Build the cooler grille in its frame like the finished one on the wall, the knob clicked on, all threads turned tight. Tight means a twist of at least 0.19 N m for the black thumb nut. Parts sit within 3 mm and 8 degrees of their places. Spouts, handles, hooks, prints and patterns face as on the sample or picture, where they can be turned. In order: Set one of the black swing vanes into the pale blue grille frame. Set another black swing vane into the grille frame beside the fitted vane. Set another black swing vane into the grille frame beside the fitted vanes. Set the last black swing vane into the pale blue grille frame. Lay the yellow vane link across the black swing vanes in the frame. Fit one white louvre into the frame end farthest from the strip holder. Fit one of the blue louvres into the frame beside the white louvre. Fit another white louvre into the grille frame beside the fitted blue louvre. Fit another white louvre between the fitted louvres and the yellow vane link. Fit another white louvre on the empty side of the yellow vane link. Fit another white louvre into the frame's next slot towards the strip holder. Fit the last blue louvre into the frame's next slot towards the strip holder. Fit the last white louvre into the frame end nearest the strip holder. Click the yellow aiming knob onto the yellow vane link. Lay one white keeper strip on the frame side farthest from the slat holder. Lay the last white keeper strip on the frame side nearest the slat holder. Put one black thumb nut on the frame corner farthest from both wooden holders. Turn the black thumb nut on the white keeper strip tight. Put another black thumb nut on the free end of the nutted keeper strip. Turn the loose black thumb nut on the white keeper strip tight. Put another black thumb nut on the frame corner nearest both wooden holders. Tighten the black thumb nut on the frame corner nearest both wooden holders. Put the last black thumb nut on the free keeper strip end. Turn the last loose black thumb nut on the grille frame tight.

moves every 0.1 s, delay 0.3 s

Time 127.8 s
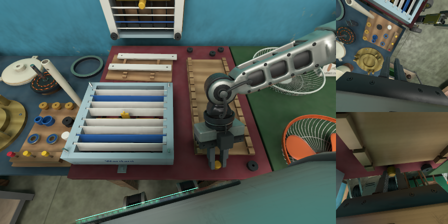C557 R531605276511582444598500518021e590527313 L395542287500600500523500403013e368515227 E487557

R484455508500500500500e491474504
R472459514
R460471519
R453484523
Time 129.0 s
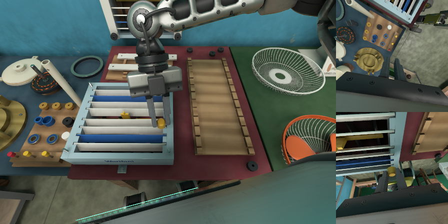C557 R490580296511582444598499518021e557516323 L395542287500600500523500403013e368515227 E487557

R464506519
R476509513
R489510507
R497507503
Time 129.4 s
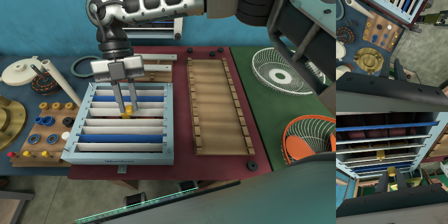C557 R470580306511582444598500518021e535520322 L395542287500600500523500403013e368515227 E487557

R500504501
hold
hold
hold
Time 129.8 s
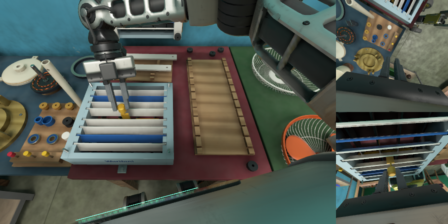C557 R465583309510583445598500518021e528523320 L395542287500600500523500403013e368515227 E487557

R501503500
R501506499
R500508499
R500508500
R500508500
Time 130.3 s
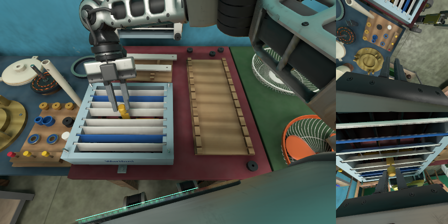C557 R466584309510583445598500518021e528523320 L395542287500600500523500403013e368516227 E487557

R500508500
R500507500
R500509500
R500511500
